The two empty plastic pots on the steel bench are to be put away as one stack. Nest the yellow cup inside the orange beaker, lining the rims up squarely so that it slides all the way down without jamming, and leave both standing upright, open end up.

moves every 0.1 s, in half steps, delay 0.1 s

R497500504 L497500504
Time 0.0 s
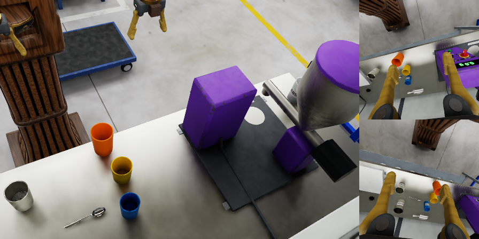C552 R396680429500600500587500549100e320615424 L499672466500600500587500549100e435597512

L496508489496504499500
R499498504 L494528468490510498500
L489550441484518497500
L487568420478524496500
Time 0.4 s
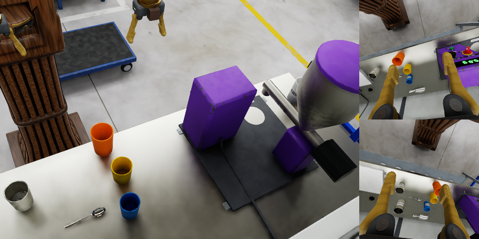C552 R396680430500600500587500549100e320615424 L499676460501600495590502544100e437598511

L484576407474528497500
L484580403472528497500
L483582401470528496500
L483582401471530494500
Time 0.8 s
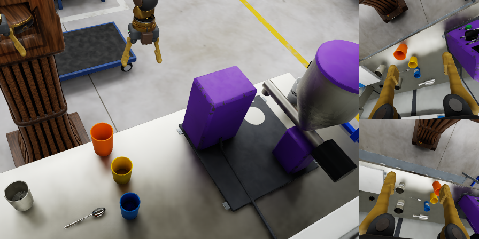C552 R397680429500600500587500549100e320615424 L496691443500598480596505527100e445602506

L483582401471530494500
L484580403471528494500
L484582403470528496500
L484584405472528497500
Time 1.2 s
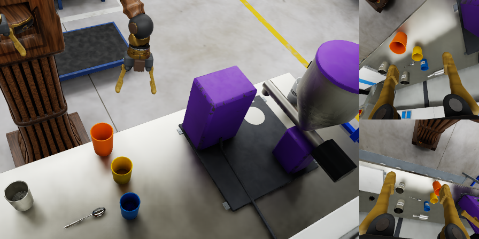C552 R396680429500600500587500549100e320615424 L493706424498593464600505508100e456611500

L484586407472526497500
L483588409474524497500
L484590413474524497500
L486594418476522495500
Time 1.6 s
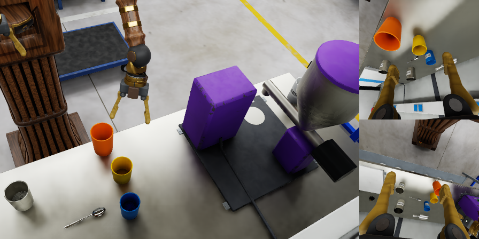C552 R396680429500600500587500549100e320615424 L491722407492587451600504491100e468626493

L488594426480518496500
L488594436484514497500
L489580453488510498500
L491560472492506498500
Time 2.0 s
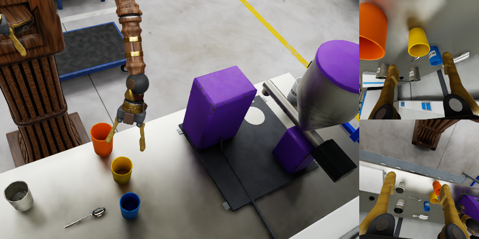C552 R397680429500600500587500549100e320615424 L489739394488582444598501481100e474645485

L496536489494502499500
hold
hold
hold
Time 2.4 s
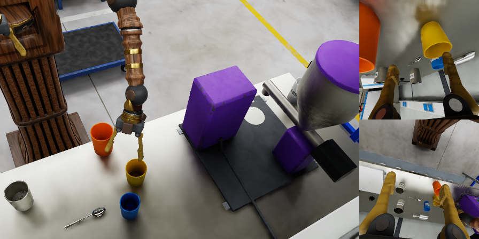C552 R397680429500600500587500549100e320615424 L488743392488581443598500480100e475650484

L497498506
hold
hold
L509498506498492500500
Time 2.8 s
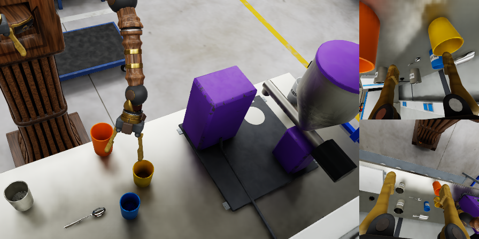C552 R397680429500600500587500549100e320615424 L488743392488581443598500480100e475650484

L519498506494482501500
L533498507490472500500
L541496508488466500500
L547496509486462499500
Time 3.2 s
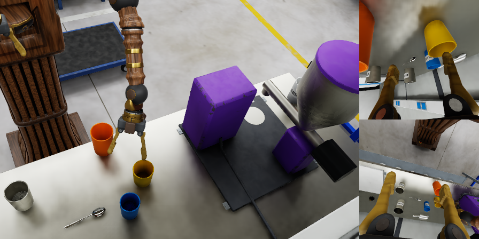C552 R397680429500600500587500549100e320615424 L493743392496578437600500494100e477650486

L545496509486462499500
L543498508488464500500
L539498508490466498500
L529498508492474498500
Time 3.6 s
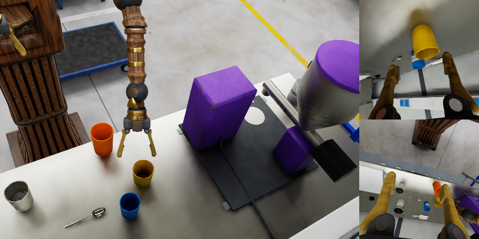C552 R397680429500600500587500549100e320615424 L501743392511573432599500516100e479651488

L521498508494482499500
hold
hold
L500500508500498500500
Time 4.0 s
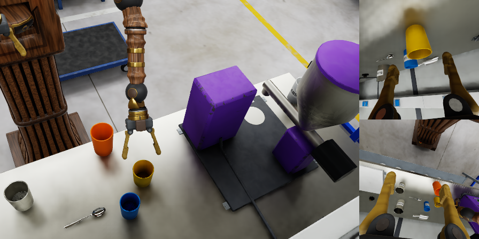C552 R397680429500600500587500549100e320615424 L504742392517571431597500524100e479651488

hold
L500500508
hold
hold
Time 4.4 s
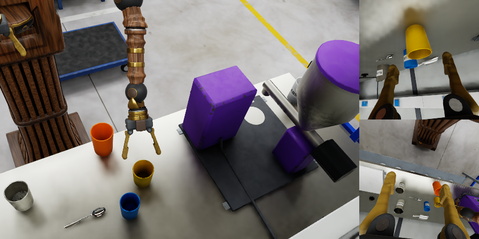C552 R397680429500600500587500549100e320615424 L504742392517571432597500524100e479651488

L500500510
hold
hold
L500498508
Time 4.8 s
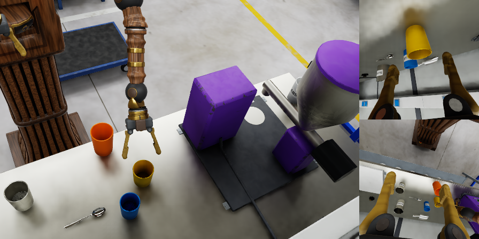C552 R397680429500600500587500549100e320615424 L504742392517571432597500524100e479651489

hold
hold
hold
L505516495
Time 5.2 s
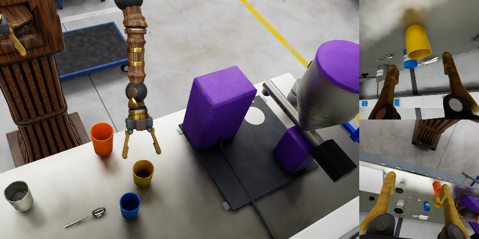C552 R397680429500600500587500549100e320615424 L504742392517571432597500524100e479651489

L508532479
L510546467
L511546465
L509538473
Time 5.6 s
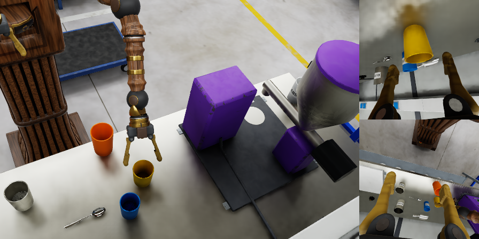C552 R397680429500600500587500549100e320615424 L506749386516571432597500524100e476659483

L505528485
L503516496500498500500
hold
hold
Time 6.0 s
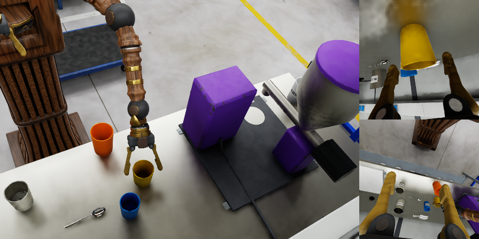C552 R397680429500600500587500549100e320615424 L506753382516571432597501524100e474665479

L502500513500498498466
hold
hold
L501502515
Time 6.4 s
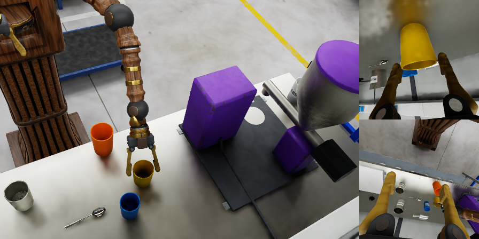C552 R397680429500600500587500549100e320615424 L506753382517571432597500524072e473665479

hold
hold
L503502515500498500493
L503502515500498500504
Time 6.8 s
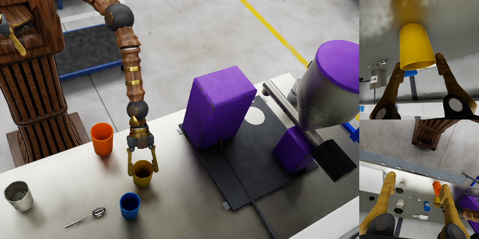C552 R396680429500600500587500549100e320615424 L506753382517571432597500524071e473665479

hold
hold
hold
hold
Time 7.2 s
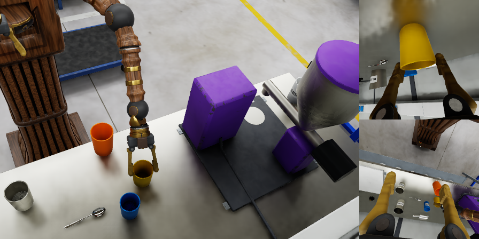C552 R396680429500600500587500549100e320615424 L506753382517571432597500524071e473665479

L499472516
L495440517
L488402520
L479386526500496500500
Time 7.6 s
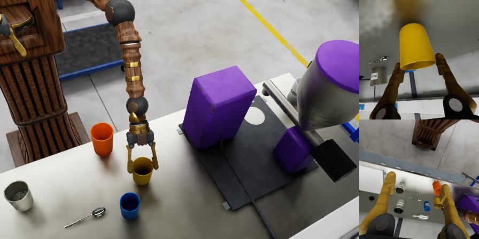C552 R397680429500600500587500549100e320615424 L505744383517571431597500524071e473656481

L464382536500494500500
L448390547
L429412561502492500500
L413436571502492500500
